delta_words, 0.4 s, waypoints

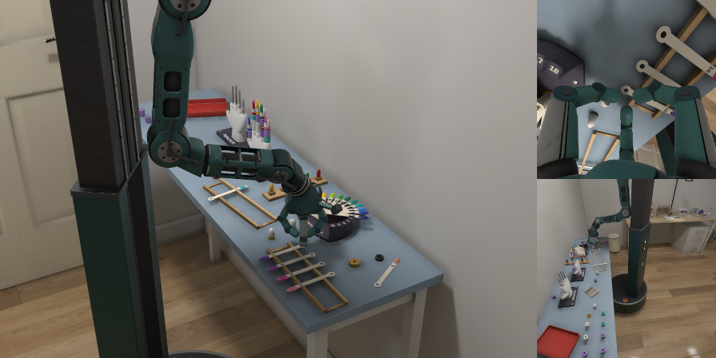R 79 1057 1505, 0 100 0, -88 0 -48, 20, tips 0 -18 137, 16 9 136, -16 9 137. Base. Camera 1870, 0 50 86, 100 1 0

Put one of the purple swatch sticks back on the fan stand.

R left 1 down 23 near 1 tipnear 1 tipleft 2 close 1t500500500i499500500m501500500 B500500500
